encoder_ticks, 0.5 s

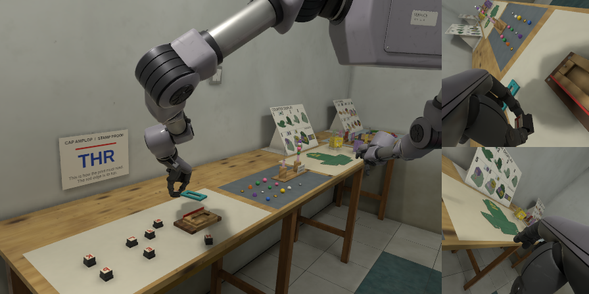R joints 17 4 50 -53 -14 54, 630 -335 90, 36 -21 -91, 91 -13 39, 96, tips 15 -12 123, 26 105 124, 5 106 125, -16 106 122, -40 102 103. L joints -34 53 101 70 -27 -59, 316 489 86, 20 21 -96, -69 73 2, 5, tips 15 -32 124, 22 -60 125, 5 -45 63, -12 -42 56, -28 -39 51. Torso joints 623. Base. Camera -667 465 478, 96 -12 -24, -11 -99 5
2244,2090,2620,1442,1884,2657,96,15,-12,123,26,105,124,5,106,125,-16,106,122,-40,102,103,1662,2654,3199,2845,1746,1379,5,15,-32,124,22,-60,125,5,-45,63,-12,-42,56,-28,-39,51,623,0,0,2048

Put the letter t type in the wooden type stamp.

2244,2090,2620,1441,1884,2658,96,15,-12,123,26,105,124,5,106,125,-16,106,122,-40,102,103,1641,2517,3260,2326,1691,1927,0,17,-46,120,21,-46,120,5,-45,63,-12,-42,56,-27,-40,51,623,0,0,2048
